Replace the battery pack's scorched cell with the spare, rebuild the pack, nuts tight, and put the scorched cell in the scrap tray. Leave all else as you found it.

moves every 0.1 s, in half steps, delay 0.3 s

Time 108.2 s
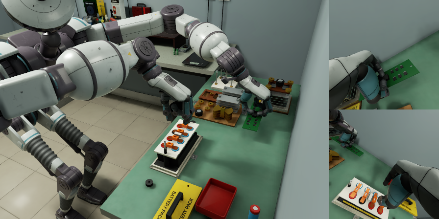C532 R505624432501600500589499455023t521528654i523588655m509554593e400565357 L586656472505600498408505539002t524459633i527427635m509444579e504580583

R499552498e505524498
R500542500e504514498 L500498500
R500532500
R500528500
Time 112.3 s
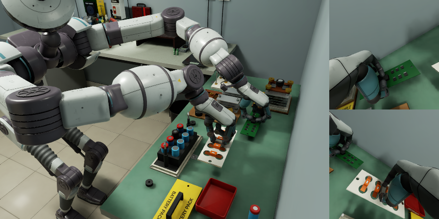C532 R541649428501600500589500454010t521537653i524579654m509556578e424578372 L586662472505600498408506539002t524459633i528427635m509444579e504583583

R498524501
hold
hold
R500498500
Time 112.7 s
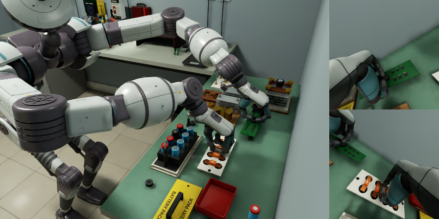C532 R541658428501600500589499454009t521538653i524579654m509556578e425584372 L586661472505600498408506539002t524459633i528427635m509444579e504583583

hold
Rt502508498i501493498
R500500500t500503499i500497499
Rt500499500i500501500
hold
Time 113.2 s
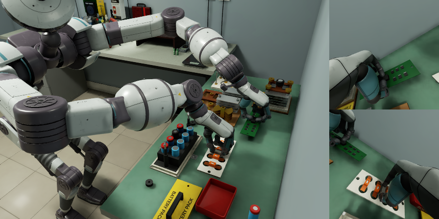C532 R541659428501600500589499454009t521538653i524579654m509556578e425585372 L586661472505600498408506539002t524459633i528427635m509444579e504583583

Rt500499500i500501500
Ri500501500
Rt500497500i500503500
Rt500493500i499506500m500499504
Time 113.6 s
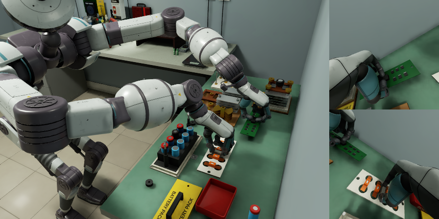C532 R541660428501600500589499454012t521536653i523580654m509556578e425585372 L586662472505600498408506539002t524459633i528427635m509444579e504583583

Rm500498508
Ri499504500m500498509
R500496500m500499509
R500478500m500500506
R500454500m500500503
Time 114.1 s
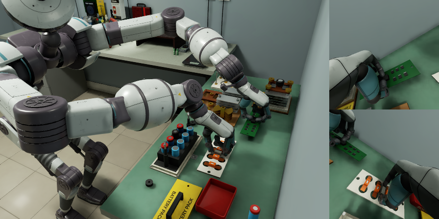C532 R541659428501600500589499454020t521530653i523586654m509555582e425585372 L586662472505600498408506539002t524459633i528427635m509444579e504583583

R500430500m500501502e493462499
R496416502e491452500 Lt502494498
R488402503e488448499
R475402509500496500500t500501500e478452490
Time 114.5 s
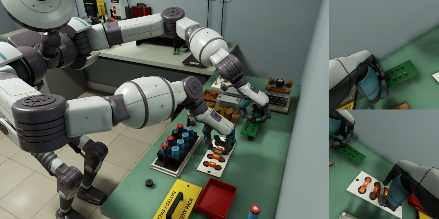C532 R541655428501600500589499454022t521529653i522588654m509554591e424583372 L586662472505600498408506539002t524459633i528427635m509444579e504583583

R458428514498478501500e465466476
R441458520498458501500t501505500i501495500m500500499e449482459
R421490524501446502500t500501500i500499500m499500501e434502446
R409500527503442501500t500503500i500497500m499500500e429510444
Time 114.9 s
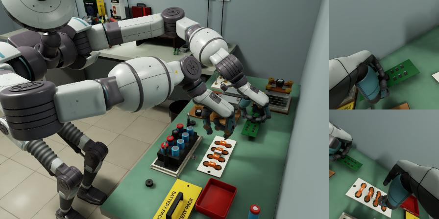C532 R539637429501600500589499455022t521529653i522588654m509554592e422574371 L586662472505600498408506539002t525459633i528428635m509444579e504583583

R403508533501440502500t500498500i500501500m500500501e431516448
R403508533501440502500e433516453
R413508530501444502500
R427514524503450501500
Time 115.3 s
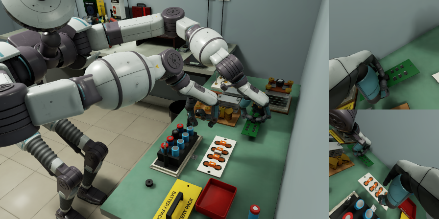C532 R524632434502600499599498487018t521531653i523585654m508554593e410572362 L586661472505600497408506539002t525459633i528428635m509444579e504583583

R450532516503468503500
R469550509503486503500
R487554506e498522496
R497548503
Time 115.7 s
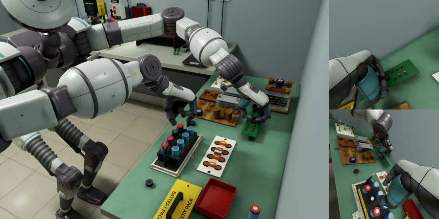C532 R507633440502600499597498525020t521530653i523586654m509554593e397575353 L586661472505600498408506539002t525459633i528428635m509444579e504583583

R501538502
R498534501
R500518500
hold
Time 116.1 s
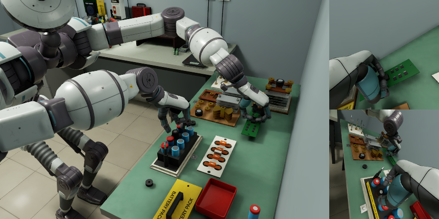C532 R503642442501600500595499531020t521530653i523586654m509554593e396580352 L586661472505600498408506539002t525459633i528428635m509444579e504583583

R500500500
hold
hold
Rt500504500i500496500
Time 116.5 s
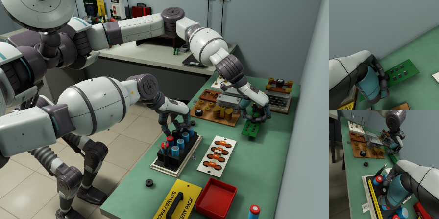C532 R503647442501600500595499531020t521530653i523586654m509554593e396583352 L586662472505600498408506539002t525459633i528428635m509444579e504583583

Rt500507501i500493501
Rt500510501i501490501
Rt500501500i500498500
Rt500508498i501492498m500500498
Rt501514496i502487496m500499496
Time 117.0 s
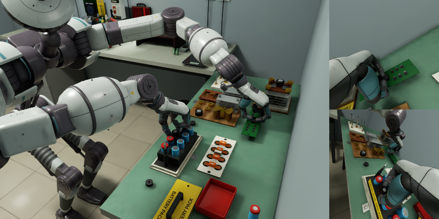C532 R503647442501600500595499531013t521534653i523581655m509554593e396583352 L586662472505600498408506539002t525459633i528428635m509444579e504583583

Rt502518495i503483495
R500496500m500500496
R500484500t502518495i503483494m500500496
R500468500m500500496
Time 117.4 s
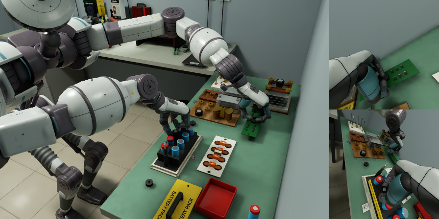C532 R503647442501600500595499531008t521537653i523578655m509554590e396583352 L586662472505600498408506539002t525459633i528428635m509444579e504583583

R500452500m500500496e496470502
R500438500i502483495m500500496
R502420499
R511414495m500500496
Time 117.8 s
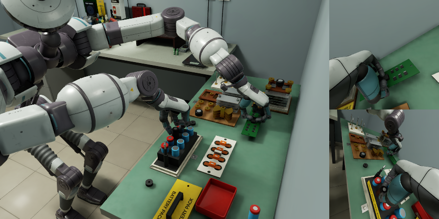C532 R503643442501600500595499531008t521538653i524578655m509554585e396582352 L586662472505600498408506539002t525459633i528428635m509444579e504583583

R543434479e512470512
R577466461e531486519
R597488448m500502499e538500520
R595500438e537512519
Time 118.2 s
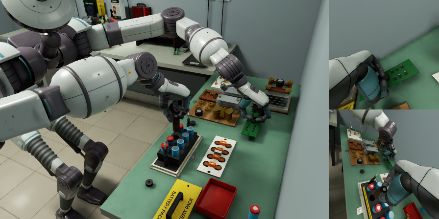C532 R504628441501600500595499531008t521538653i523578655m509554581e395575352 L585661472505600498408506539002t525459633i528428635m509444579e504583583

R579502423e522514510
R560502409e510518502
R541504396e495518494
R530502390
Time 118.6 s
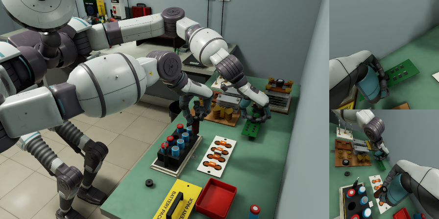C532 R523625430500600501595500531009t521538653i523578655m509556579e402574356 L586662472505600498408506539002t525459633i528428635m509444579e504583583

R522506387
R520508388
R522508387e490516492
R520512393e493514494
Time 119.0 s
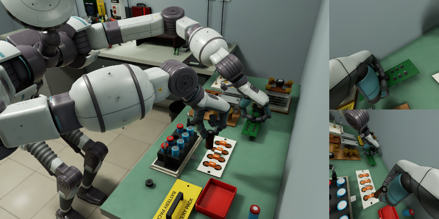C532 R531625409501600501595499531009t521538653i523578655m509556579e402577356 L586661472505600497408506539002t525459633i528428635m509444579e504582583

R516532409e498522496
R514554433
R509562461
R504550485
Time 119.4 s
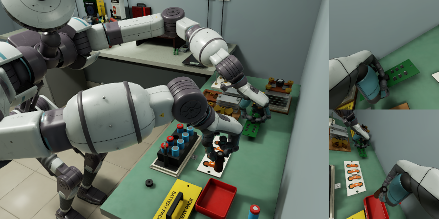C532 R535628386501600501595499531009t521538653i523578655m509556579e400582354 L586662472505600498408506539002t525459633i528428635m509444579e504583583

R500528500
hold
hold
R500498500
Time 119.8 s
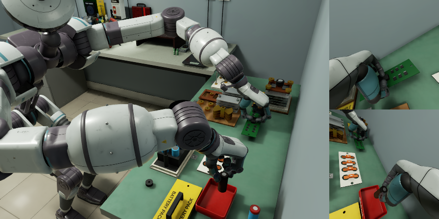C532 R537639379501600501595499531009t521538653i523578655m509556579e400588353 L586662472505600498408506539002t525459633i528428635m509444579e504583583

R499502498
R491512489498500501500
R480526480
R484538483e483512490
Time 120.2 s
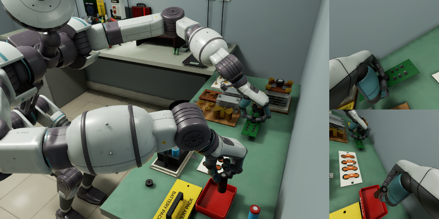C532 R536639379501600500595499531009t521538653i523578655m509556579e400589353 L586661472505600498408506539002t525459633i528428635m509444579e504583583

R492540493e491512495
R500532500e497512499
R501524502e500510500
hold
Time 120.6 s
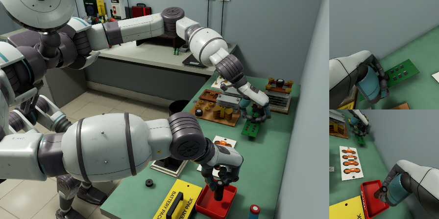C532 R534645376501600499595500531009t521538653i523578655m509556579e397591352 L585661472505600498408506539002t525459633i528428635m509444579e504583583

R500504500
hold
hold
Rt502513496i502487496
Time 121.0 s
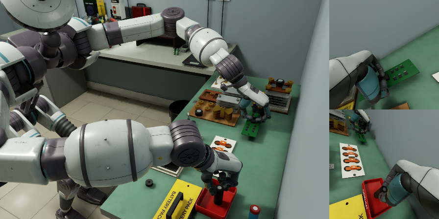C532 R534649376501600499595500531009t521538653i523578655m509556579e397592352 L586662472505600498408506539002t525459633i528428635m509444579e504583583

Rt501504499i501496499
Rt500499500i500501500
hold
Rt500499500
Ri500501500
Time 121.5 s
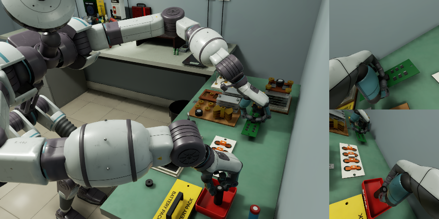C532 R534649376501600499595500531009t522537653i523578655m509556579e397592352 L586662472505600498408506539002t525459633i528428635m509444579e504583583

Rt500497500i500503500
Rt500493500i499507500m500499504
Rt500494500i499505500m500500507
Rt500497500m500500507
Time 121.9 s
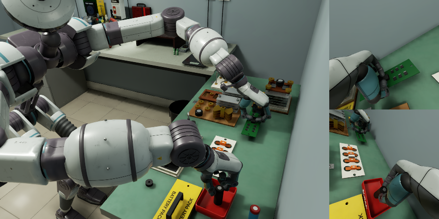C532 R534649376501600499595500531012t522535653i523581655m509556579e397592352 L586662472505600498408506539002t525459633i528428635m509444579e504583583

Rm500500507
Rm500500503
R500496500m499500503
R500480500m499500503
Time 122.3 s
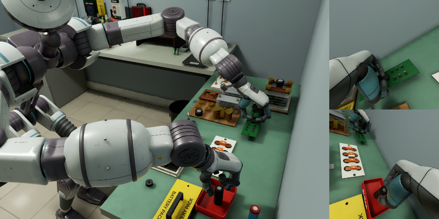C532 R534649376501600499595500531021t521530653i522586655m509556586e397592352 L586662472505600498408506539002t525459633i528428635m509444579e504583583

R502460499t500499500i500501500
R508446494499494498500t500498500i500502500m500500502
R520446487497488497500m500500502
R548468465490472493500m500499502e547496527
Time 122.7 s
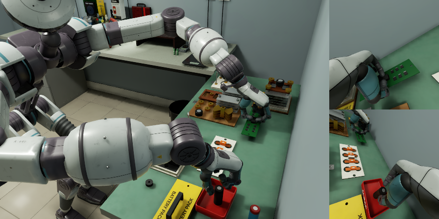C532 R534647376501600499595500531020t521530653i522586655m508555590e397592352 L586662472505600498408506539002t525459633i528428635m509444579e504583583

R573494448483456492500e579512548
R587510439480450489500e601522564
R580514444482452488500e595522571
R555516460488468492500
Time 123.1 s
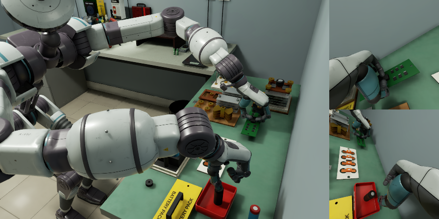C532 R540638371504600495590498544023t521528653i523588655m508554593e402590354 L585661472505600498408506539002t525459633i528428635m509444579e504583583

R526518480491484495500
R509514491495494498500
hold
hold
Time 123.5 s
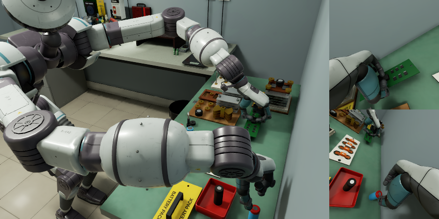C532 R555641361512598488574499567023t521528653i523588655m508554593e420594367 L586662472505600498408506539002t525459633i528428635m509444579e504583583

hold
R499510498497500497500
R500522496496500495500
R500532496
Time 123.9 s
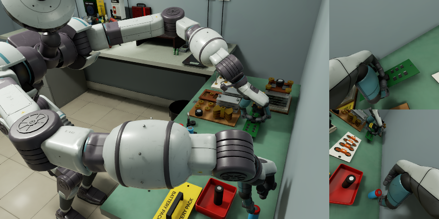C532 R555642360513598486573500568023t521528653i523588655m508554593e422595369 L586662472505600498408506539002t525459633i528428635m509444579e504583583

R501530497
R500526500
R500520500
R500510500
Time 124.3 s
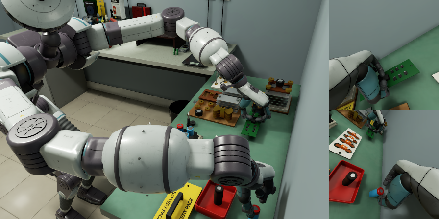C532 R555647360515598484573500568023t521528653i523588655m508554593e421597368 L585661472505600498408506539002t525459633i528428635m509444579e504583583

hold
hold
Rt500502500i500497500
Rt500505500i500493500
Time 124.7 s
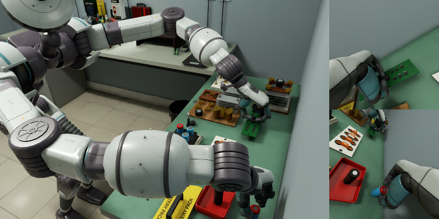C532 R555650360515598484573500568023t521528653i523588655m508554593e421599368 L586661472505600498408506539002t525459633i528428635m509444579e504583583

R500500500t500509500i501490500
Rt500510500i501493500
Rt500509500i501493500
Rt500499500i500498500
Rt501503498i501491497m500500498
Rt501510496i502485495m500499496
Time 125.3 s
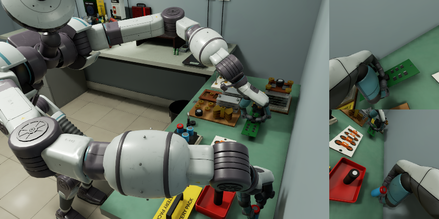C532 R555650360515598484573500568011t521536653i523580655m508554593e421599368 L586662472505600498408506539002t525459633i528428635m509444579e504583583

R500498500t502517495i503483494
R500484500m500500496
R499466503t502517495m500500496
R497444508m500500496e496466495
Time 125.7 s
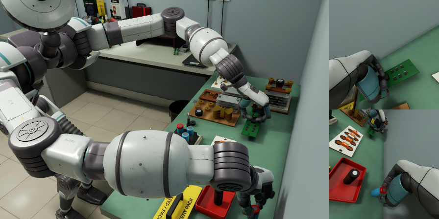C532 R555650360515598484573500568010t521535653i524576654m508554591e421599368 L586662472505600498408506539002t525459633i528428635m509444579e504583583

R492432517500502500500m500500496
R481440546500510500500
R470460579500516500500t502516496m501500496
R464474600500518500500e445468461
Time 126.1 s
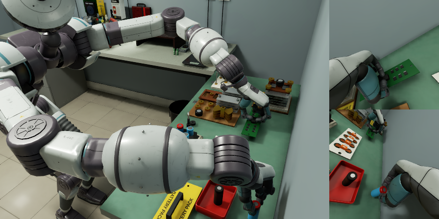C532 R555644360515598484573499568008t521536652i524576654m508554586e421596367 L586662472505600498408506539002t525459633i528428635m509444579e504583583

R461478603500518500500m500500496e456464469
R461478603502518499500e466462478
R461480603503518501500m500501498
R463478602503518501500
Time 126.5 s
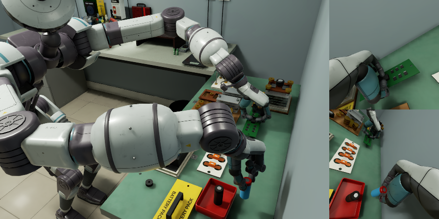C532 R550635374514597482579500561008t521536653i524576654m509554582e412589361 L586662472505600498408506539002t525459633i528428635m509444579e504583583

R463480602500518500500m500502499
R463482602500520500500e497462503
R463478602502520499500e501456508
R460480601503520501500
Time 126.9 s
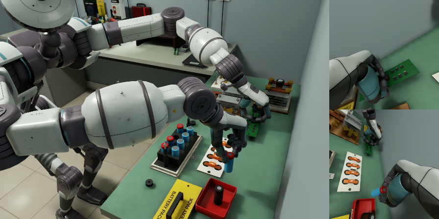C532 R542631395512597481586499550009t521536653i524576654m509555579e406582358 L586661472505600498408506539002t525459633i528428635m509444579e504583583

R457482596503518501500
R454490582501514502500
R452494565501510502500e500480504
R449498553e494480501
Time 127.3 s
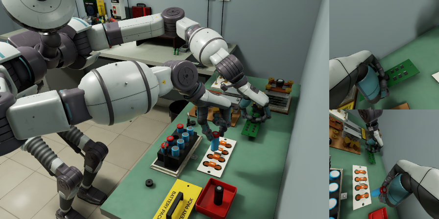C532 R534627415510597480592499538009t521536653i524576654m509556578e406574359 L586661472505600498408506539002t525459633i528428635m509444579e504583583

R443502545
R438508539
R437510535500500500500
R436510533e479498487
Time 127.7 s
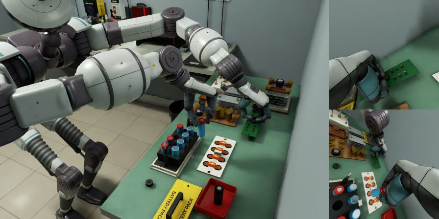C532 R525626430508598480595499531009t521536653i524576654m509556578e406570360 L586661472505600498408506539002t525459633i528428635m509444579e504582583

R436510533e481490491
R444508527
R457506521t504517495
R477504512
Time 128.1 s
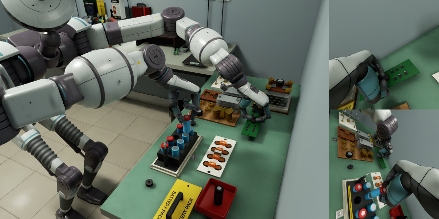C532 R512628438508598480595498531009t521536653i524576654m509556578e402570357 L586662472505600498408506539002t525459633i528428635m509444579e504583583

hold
hold
hold
R501516497
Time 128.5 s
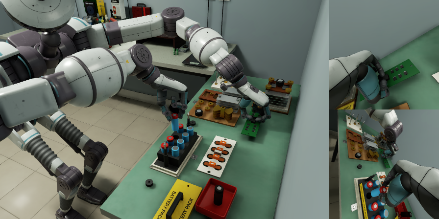C532 R503629442508598480595498531009t522536653i524576654m509556578e400569356 L585661472505600498408506539002t525459633i528428635m509444579e504583583

R502534495
R501546493501500502500
R502542495
R499534498t502516495e501514497
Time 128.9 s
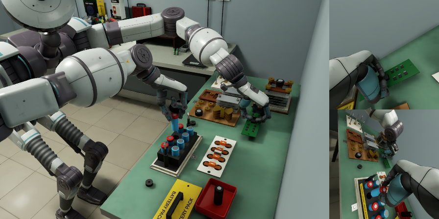C532 R503630442508598480595499531009t523537653i524577654m509556578e400569356 L586661472505600498408506539002t525459633i528428635m509444579e504583583

R500522500e503504501
R498516501
R500520500
R500526500
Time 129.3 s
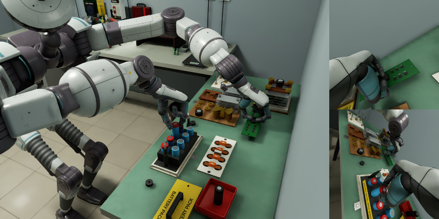C532 R503639441507598480595500531009t523537653i524577654m509556578e401574355 L586662472505600498408506539002t525459633i528428635m509444579e504583583

R500532500
R500528500
R500520500
R500510500
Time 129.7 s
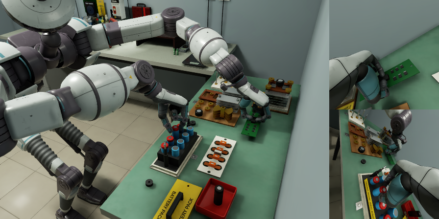C532 R503643441507598480595500531009t523537652i524577654m509556578e401576355 L586661472505600498408506539002t525459633i528428635m509444579e504583583

hold
R500502500
hold
Rt501512497i501488497
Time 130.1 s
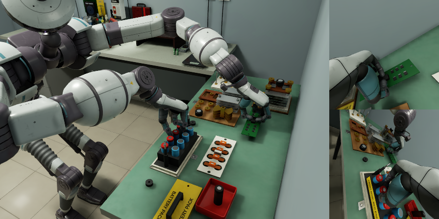C532 R503647441507598480595499531009t523536652i524576654m509556578e402579355 L586661472505600498408506539002t525459633i528428635m509444579e504583583

Rt500504499i500496499
Rt500499500i500501500
hold
Rt500499500i500501500
hold
